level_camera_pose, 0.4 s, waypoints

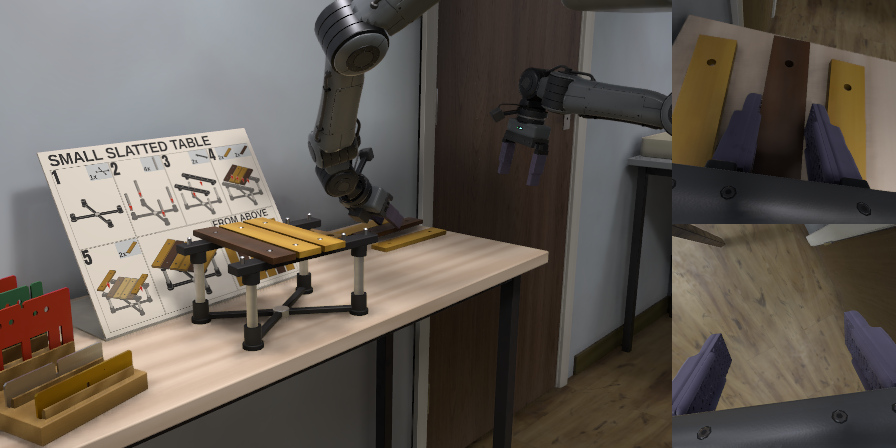R 420 305 1717, -15 99 5, -44 -11 89, 94. L 112 377 1581, 54 58 61, 75 0 -66, 38. Base. Camera 415, 0 24 97, 100 0 0
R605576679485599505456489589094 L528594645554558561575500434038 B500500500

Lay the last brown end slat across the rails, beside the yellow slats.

L518569616522558579596501472000
